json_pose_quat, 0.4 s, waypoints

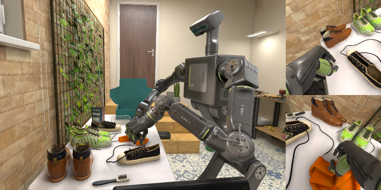R 378 -259 39, -3 35 -94, 99 10 1, 7, tips 18 31 106, 18 63 108, 6 43 74, -10 40 66, -21 39 59. L 441 79 153, -6 -25 -97, -98 21 1, 6, tips 15 -32 124, 16 -61 126, 6 -44 75, -10 -40 66, -21 -39 60. Base. Camera 643 811 467, -29 -95 -13, -96 29 2
{"right": {"position": [0.378, -0.259, 0.039], "rotation": [0.129, -0.660, -0.730, -0.122], "gripper": 0.007, "thumb": [0.018, 0.031, 0.106], "index": [0.018, 0.063, 0.108], "middle": [0.006, 0.043, 0.074], "ring": [-0.010, 0.040, 0.066], "little": [-0.021, 0.039, 0.059]}, "left": {"position": [0.441, 0.079, 0.153], "rotation": [0.101, 0.624, -0.771, 0.078], "gripper": 0.006, "thumb": [0.015, -0.032, 0.124], "index": [0.016, -0.061, 0.126], "middle": [0.006, -0.044, 0.075], "ring": [-0.010, -0.040, 0.066], "little": [-0.021, -0.039, 0.060]}, "base": [0.000, 0.000, 0.000]}

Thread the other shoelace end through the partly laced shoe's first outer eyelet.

{"right": {"position": [0.399, -0.252, 0.037], "rotation": [0.153, -0.495, -0.851, -0.087], "gripper": 0.008, "index": [0.018, 0.064, 0.107], "middle": [0.006, 0.044, 0.075], "little": [-0.022, 0.039, 0.059]}, "left": {"position": [0.442, 0.079, 0.153], "index": [0.015, -0.061, 0.126], "ring": [-0.010, -0.040, 0.067]}}
